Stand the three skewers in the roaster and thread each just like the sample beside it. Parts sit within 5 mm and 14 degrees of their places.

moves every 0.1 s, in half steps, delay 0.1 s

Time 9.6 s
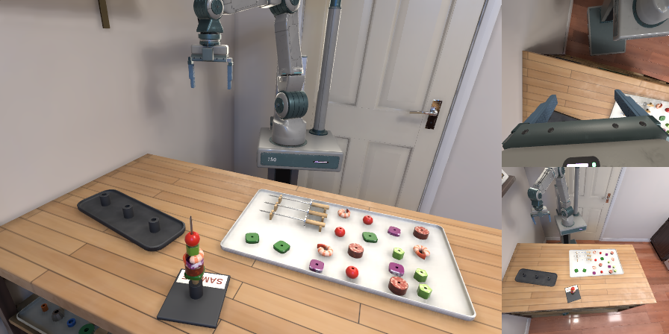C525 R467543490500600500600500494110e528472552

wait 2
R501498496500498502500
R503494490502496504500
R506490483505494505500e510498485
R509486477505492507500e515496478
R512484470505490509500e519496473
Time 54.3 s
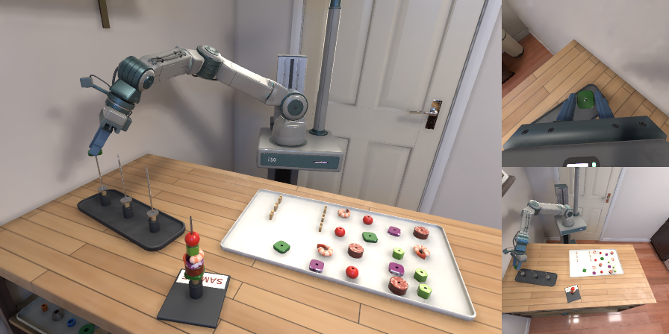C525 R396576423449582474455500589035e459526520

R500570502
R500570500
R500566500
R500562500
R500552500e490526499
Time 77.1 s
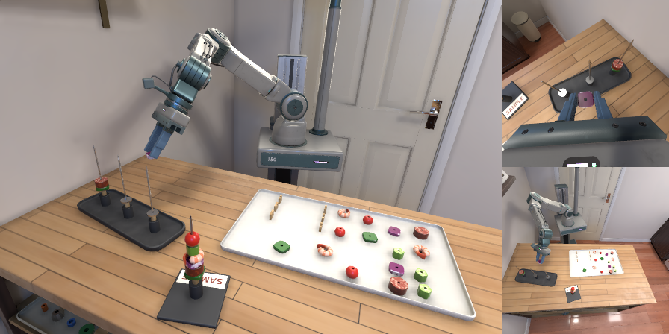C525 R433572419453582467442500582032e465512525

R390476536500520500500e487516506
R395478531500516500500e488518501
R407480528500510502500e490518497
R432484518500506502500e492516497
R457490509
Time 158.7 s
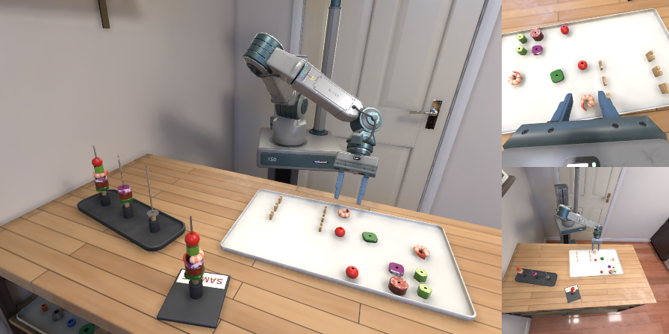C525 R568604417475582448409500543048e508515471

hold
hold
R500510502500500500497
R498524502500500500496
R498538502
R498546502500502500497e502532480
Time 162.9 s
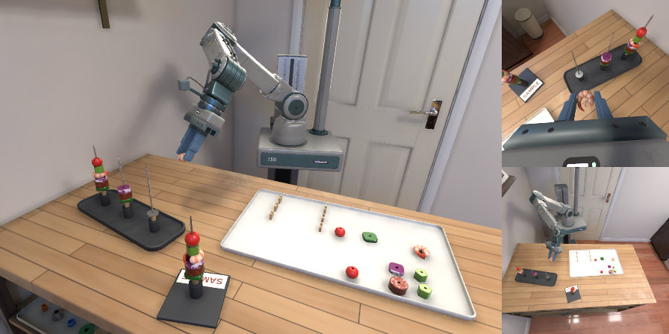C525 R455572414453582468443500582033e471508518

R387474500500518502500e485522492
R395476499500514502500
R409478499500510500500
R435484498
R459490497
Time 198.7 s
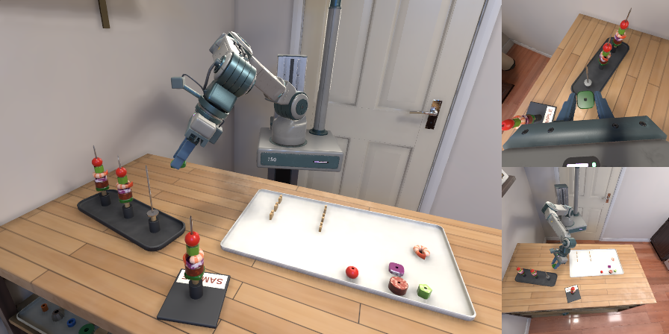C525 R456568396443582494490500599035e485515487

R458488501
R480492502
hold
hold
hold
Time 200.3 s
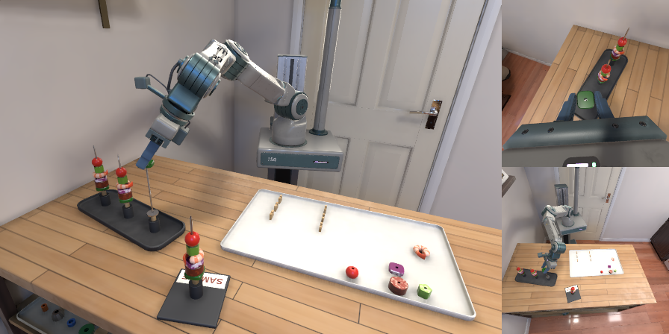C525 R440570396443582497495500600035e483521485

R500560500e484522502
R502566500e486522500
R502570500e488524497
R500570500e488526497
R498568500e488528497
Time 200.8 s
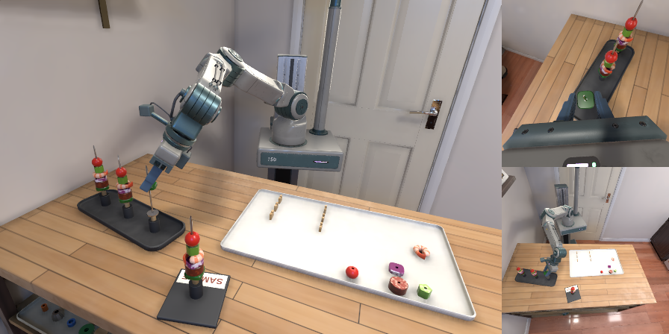C525 R440585395443582497495500600035e479526484

R500560500
R500552500
R500538500
R500524500
R502512500
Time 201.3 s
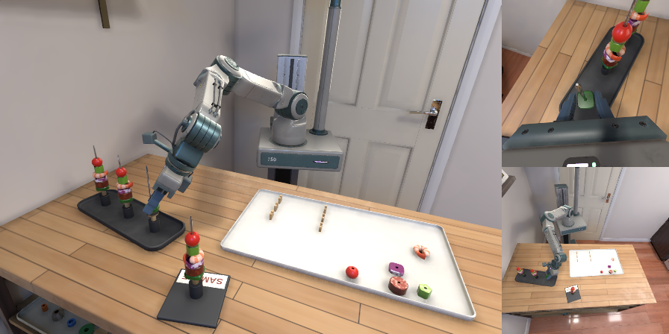C525 R440600395443582497495500600035e477532483

hold
hold
hold
R500500500500500500515
hold
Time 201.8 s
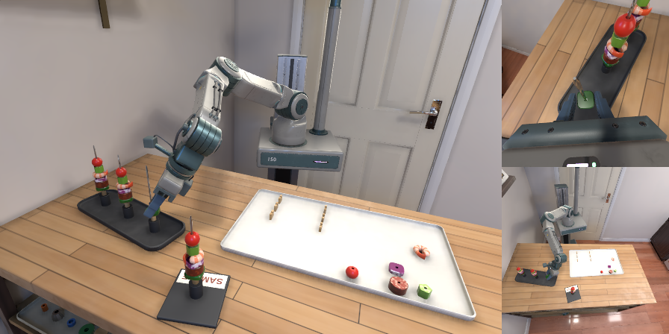C525 R440601395443582497495500600035e477533483

hold
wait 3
R510496501
R526494501
R554492495e512488497
R577494490e517490490
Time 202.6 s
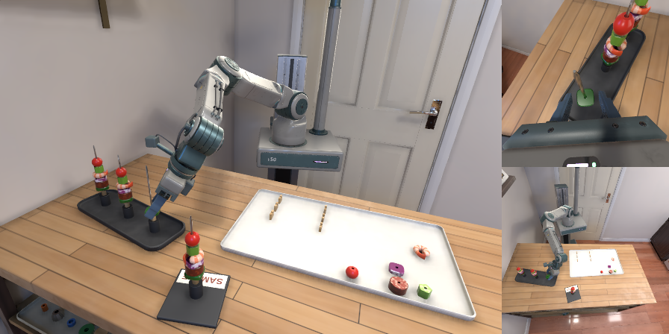C525 R442601396443582497495500600050e477531483

R597494482500498500500
R606494477500494500500
R611498470500484500500e534488478
R610502464500474500497e528492480
R608504463500466500500e526494483
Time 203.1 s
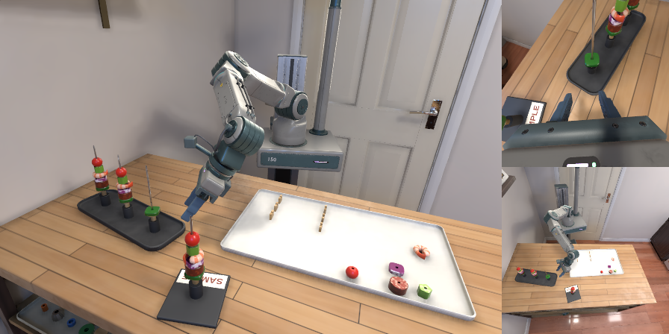C525 R466599391443582494490500599050e484528478

R610502458500462498500e528494480
R610504458500462498500e530498478
R610504458500462500500e531500476
R610506460500462500500e533504474
R610504458500462500500e535506474
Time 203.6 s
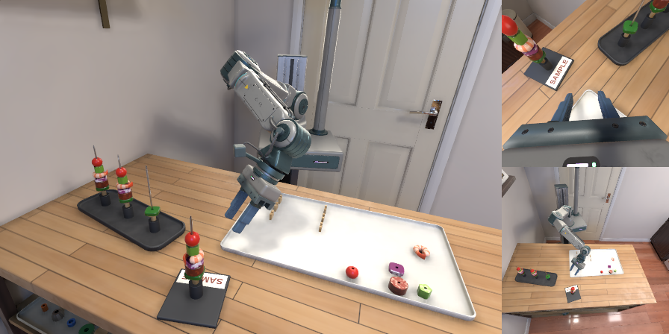C525 R494600381448582477459500591047e492527473

R610504458500462500500e537508473
R610504458500462500497e537510473
R610506460500462498500e539510473
R612506460500462498500e541514473
R612504460500462500500e545518470
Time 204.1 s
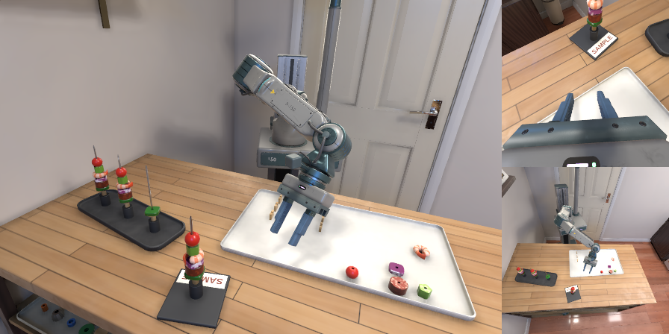C525 R522601371458582461431500573044e501529466

R612502460500462500500e545522470
R612504460500462500500e547522472
R612504460498462500500e549524472
R612504460498462500500e551526474
R610506462500464498497e553528475
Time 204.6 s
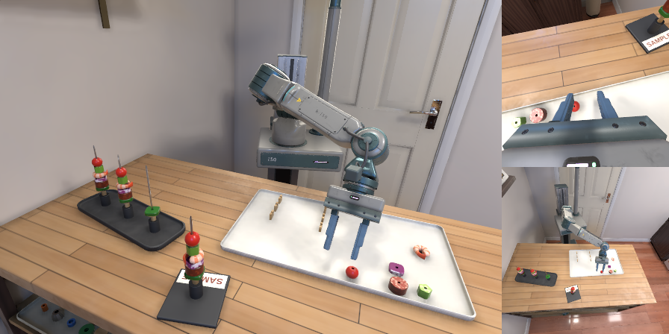C525 R550602361473582449411499546044e514535459

R601504465500470498497e556528477
R589502471500478500500e558528479
R566502480498488500500
R541502487
R517500494
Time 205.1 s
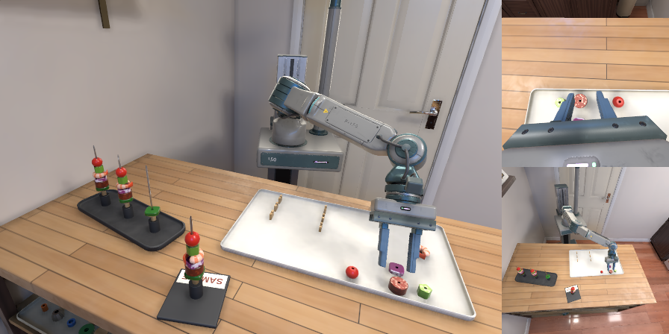C525 R575604354486582445403500525041e528541453

hold
hold
hold
hold
R498510500
R500524500
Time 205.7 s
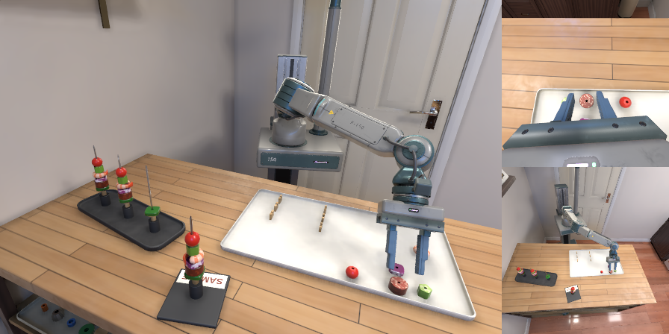C525 R577604353486582444403500525041e530542453

R500540500
R500546500500498500497
R500540500
R498530500
R500518500
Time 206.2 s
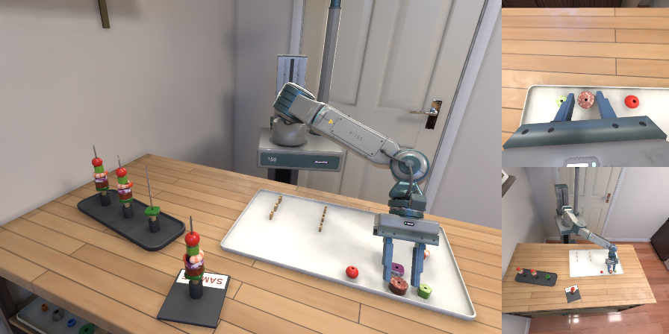C525 R577612353486582444403500524041e530546452

hold
R500500500500500500496
hold
R500498500500500500497
hold
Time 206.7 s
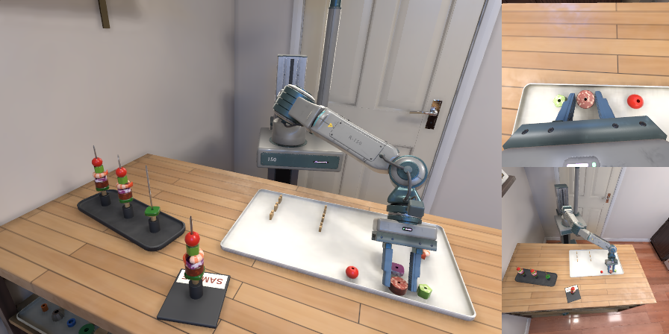C525 R577615353486582444403500524037e530547452

R500498500500500500497
hold
hold
hold
hold
hold
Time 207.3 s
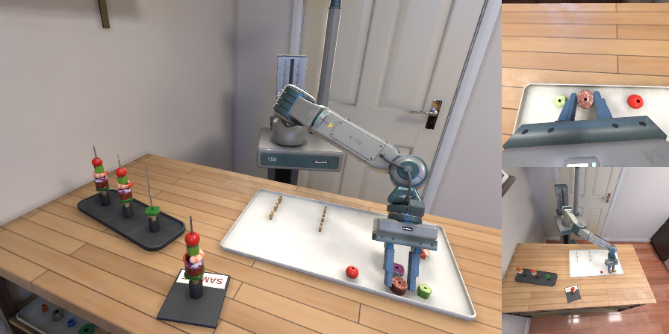C525 R577615353486582444403500524031e530547452

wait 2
R498488500
R494472503e490490503
R483444506e479474509
R465428512500502500500e466458516
R440420519500504500500e449446524
R419428526500508500500e435446532
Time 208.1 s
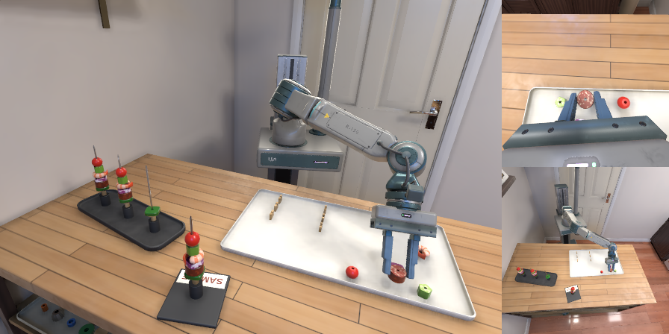C525 R573605354486582444403500524031e526541454

R401440530502516500500e434448536
R395452535502526500500e442454535
R392460537500534500500e448458537
R388468538500538500500e452464536
R384472538500538500500e456466536
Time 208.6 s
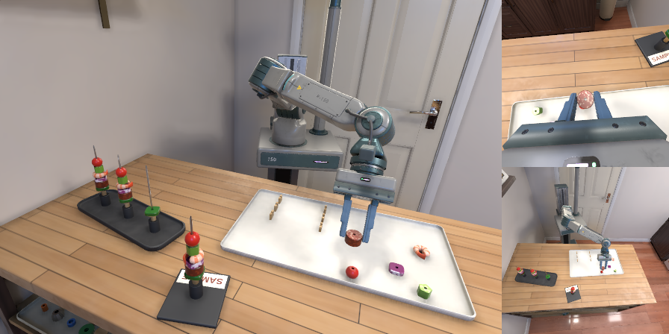C525 R549590361477582447408500540031e511529462

R386472538500538500500e458470535
R386472538500538500500e462472535
R388472538502538500500e466476534
R388472540502538500500e468478534
R388472540500538500500e468480532
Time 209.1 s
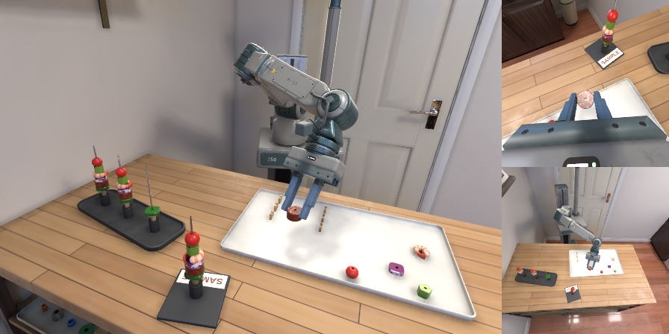C525 R520583371461582458427500568031e500521471

R386472540500538502500e470482532
R386474540500536500500e473484529
R388472540500536500500e475488527
R388470542500538500500e477490525
R388472542500538500500e478494521
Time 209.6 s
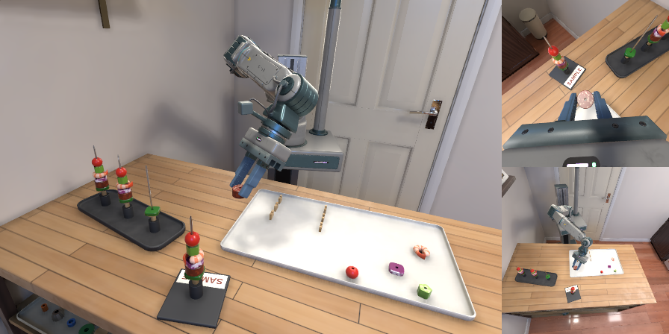C525 R491576381450582472452501588031e492517479

R390472540502538500500e482498516
R390472542500538502500e483502512
R392472541500536502500e483504510
R398474539500530500500
R409476531500522500500
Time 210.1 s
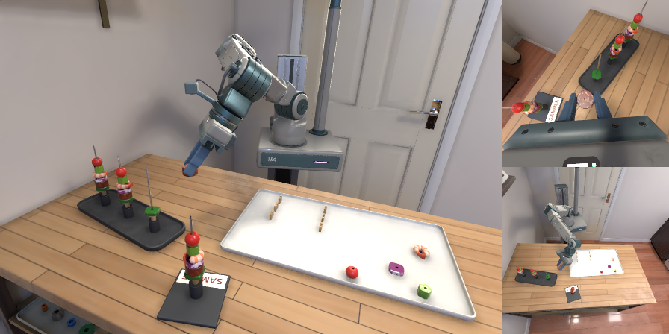C525 R461569392443582492486500599031e486517484

R434484522500512502500
R460490515
R483494506500502500500
hold
R500500500
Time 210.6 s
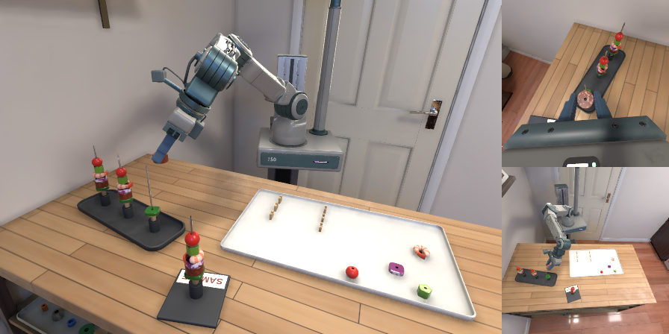C525 R448565396443582497495500600031e485517486

hold
R498500500
R488500499
R476502499
R464502498
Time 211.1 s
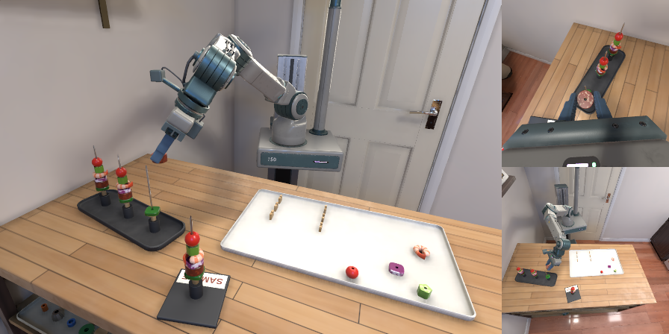C525 R447566396443582497495500600031e484517486

R464502498e489518495
R473504497
R486508500
R494512501
R498516500
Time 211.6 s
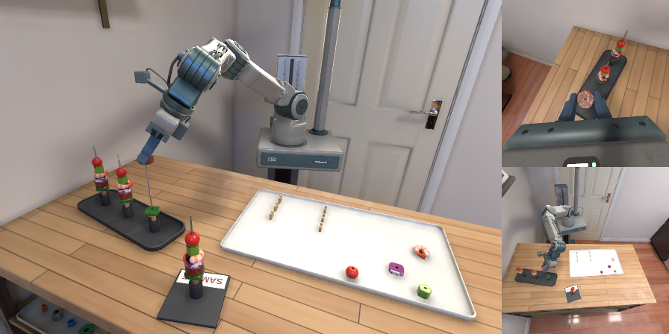C525 R440567395443582497495500600031e483520485

R500524500
R500534500
R500546500
R500554500
R502562500e486524500
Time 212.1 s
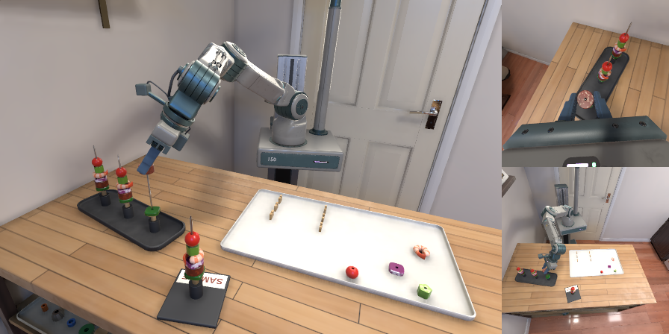C525 R440574395443582497495500600031e481522485

R500564500e484528498
R500566500
R500562500
R500556500
R500548500
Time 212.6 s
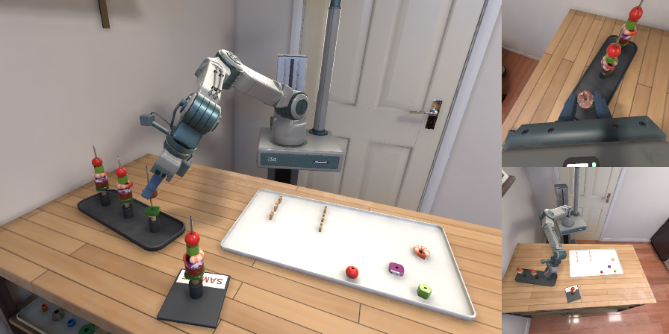C525 R440590395443582497495500600031e478528484

R500536502
R500522500
R500508500
R500504500
hold
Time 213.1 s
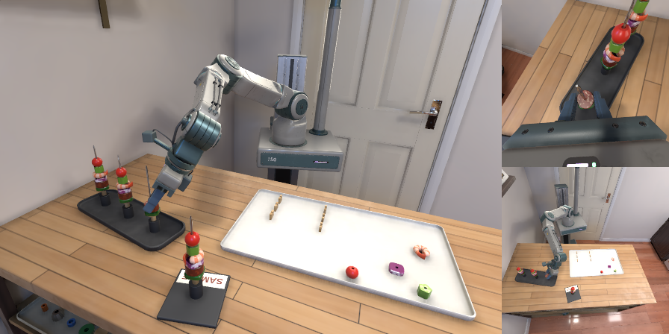C525 R440598395443582497495500600031e477531483

hold
R500500500500500500515
hold
hold
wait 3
R512498501
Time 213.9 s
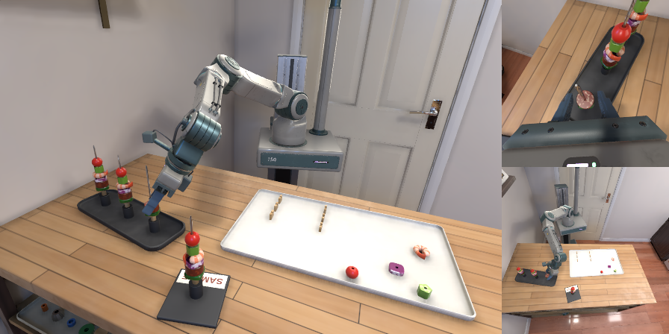C525 R440598396443582497495500600046e477531483

R528496501e502496500
R556492497e510488497
R578492492e517484492
R599494488500498500500e528480482
R611500484500494500500e532484478
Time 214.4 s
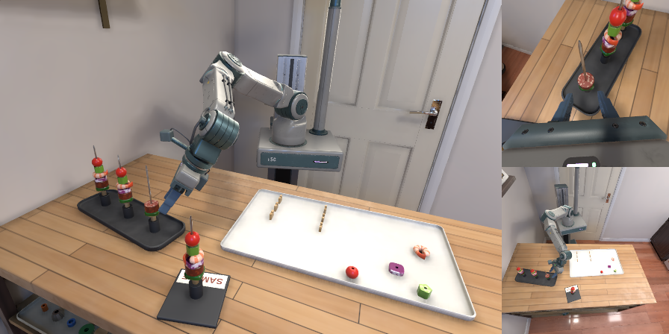C525 R452597395443582497495501600046e479529483

R614502480500484500500e530486480
R614502474500476500500e528488482
R613504472502470500500e530490480
R613506472502468500500e530492480
R615508470500468500500e532496478
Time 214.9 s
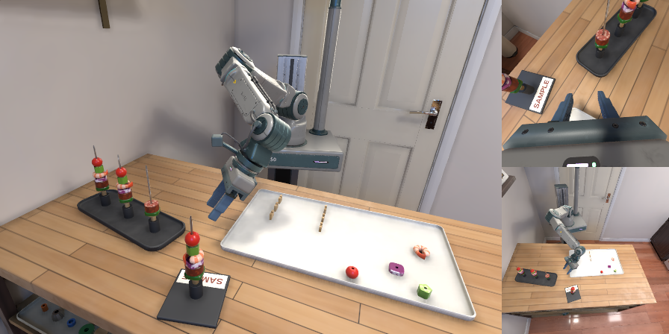C525 R481598389444582487477500597046e487525478

R613508470500468500500e534498478
R613508470500468498500e535500476
R615506470500466498500e535502476
R615506470500466500500e537506473
R615508470500466500500e539508471
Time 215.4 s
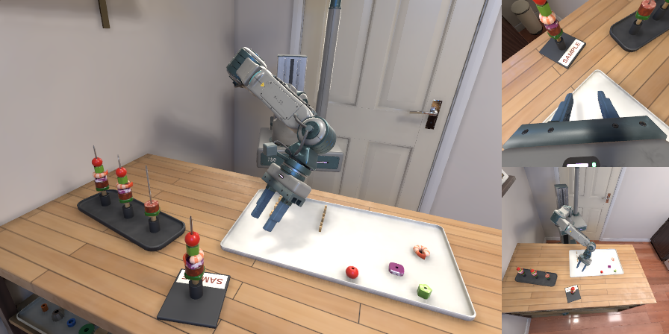C525 R510599382450582471450500587046e496525472

R615508470500468500500e543510471
R613508472500468500500e545512470
R615508472500468500500e547514472
R615506472500466498500e547516472
R615506472500466500500e549518472
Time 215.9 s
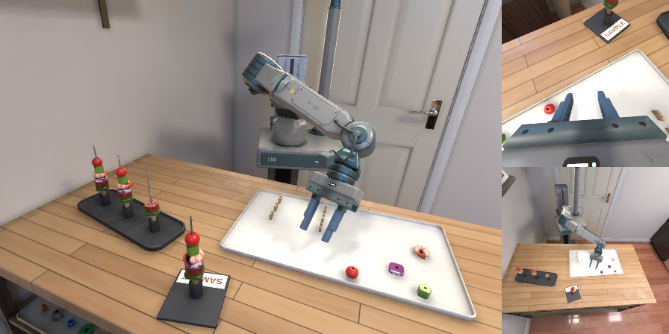C525 R542601374462582457425500567046e509528463

R615508472500468500500e551520474
R617508471500468500500e555522473
R615508472500468500500e556524477
R606506475498472498500e556520479
R592506479498480498500e554522481
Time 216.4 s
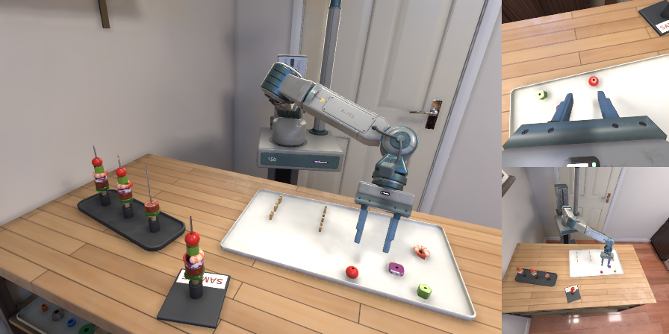C525 R569603368474582449411499545046e521533457

R567504486500490500500e545518486
R541502491500496500500
R518500496
hold
hold
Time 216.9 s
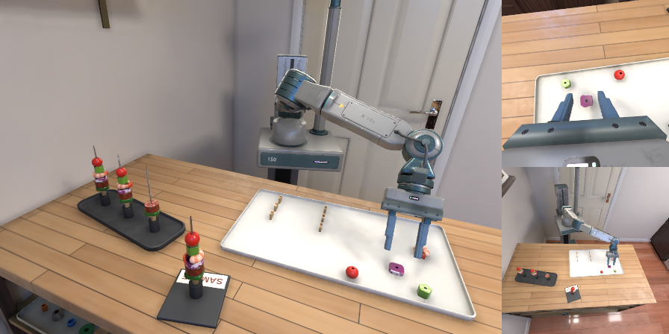C525 R581604366477582447408500539046e531537454

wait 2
R500510500
R500522500500498500497
R500538500
R500546500500498500497
R500544500e501526492
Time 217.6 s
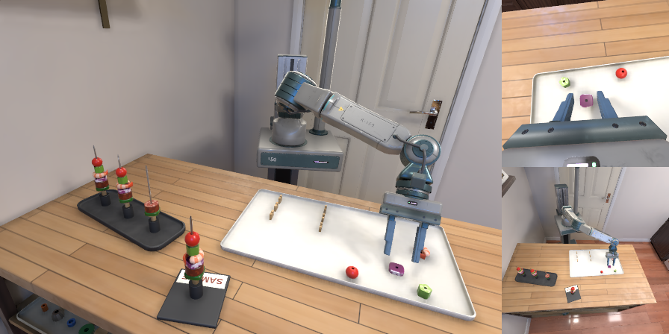C525 R581608365478582447408500539043e531538454

R500532500500500500497e499522494
R500516500
hold
hold
R500500500500500500497
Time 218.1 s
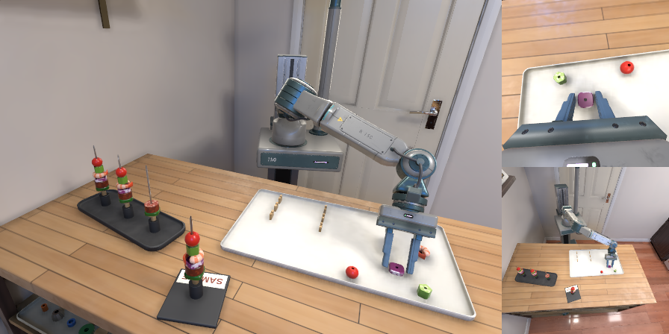C525 R581615365478582447408500538037e531542453

hold
R500500500500500500497
hold
hold
hold
R498486500
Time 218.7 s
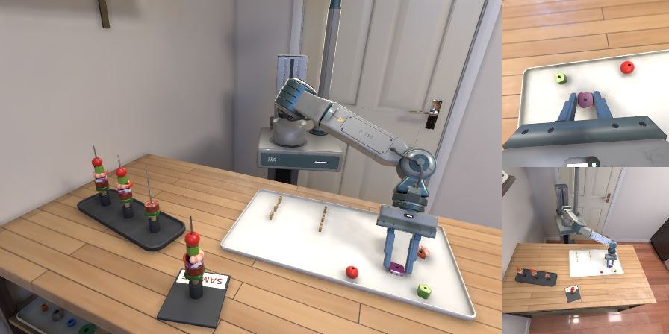C525 R581615365478582447408500538032e531542453

R494470503
R480444504
R463426509e464456519
R435420514500502500500e445450527
R414428519500506500500e434448534
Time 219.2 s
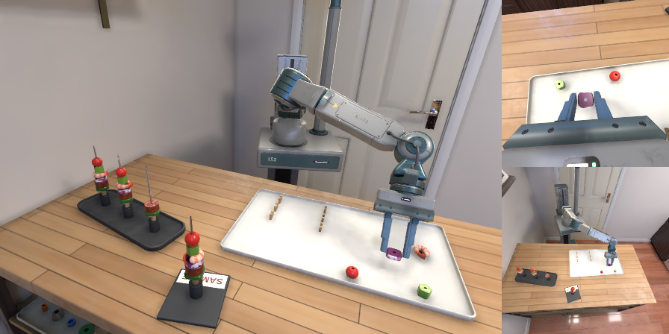C525 R576603367478582447408500538032e528536455

R398440523500516500500e436452536
R392452523500526500500e442458537
R386464526502532500500e448466535
R382468527502532500500e450470534
R383470529500532500500e452472536
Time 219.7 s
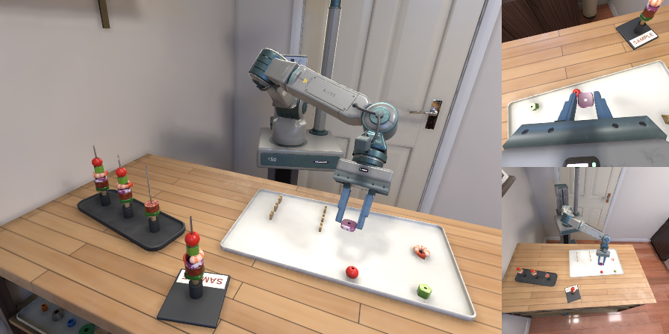C525 R550590372469582452416500555032e512524464

R382472527500534500500e456476536
R383474529500534500500e458478535
R383472529500534500500e460480535
R383472531500532500500e462482535
R383470529500532500500e466484532
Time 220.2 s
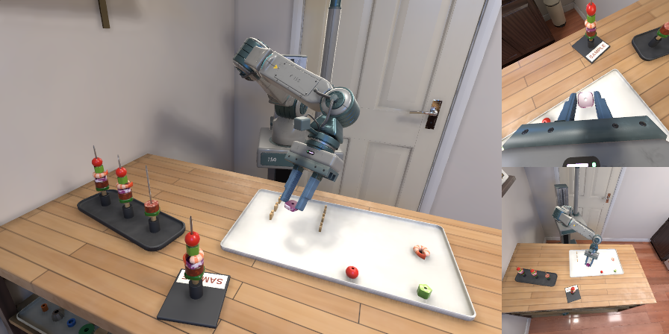C525 R520583379456582463436500576032e500518473

R385472528500534500500e469486530
R383472529500534502500e473490527
R385472528500532502500e475492525
R385472530502532500500e475496523
R385472530500534500500e476498519
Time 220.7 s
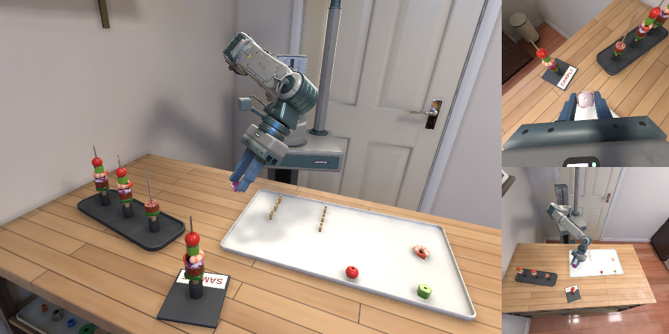C525 R490576386447582477460500592032e492515481

R385474528500534500500e480502515
R385474528500532500500e481506512
R387472530500532500500e483510508
R395474527500526502500e485510506
R406476524500520502500e486510504
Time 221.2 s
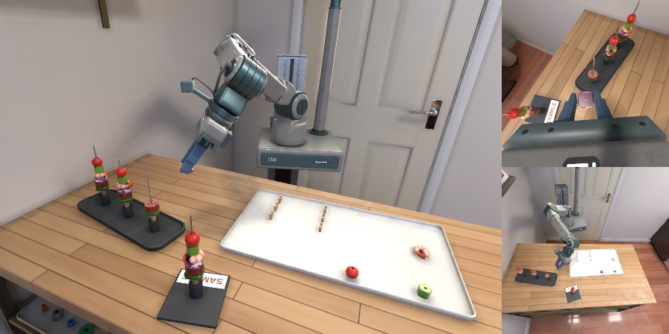C525 R461569393444582493488500599032e487516485

R431482516
R455490512500504500500
R480494504
hold
hold
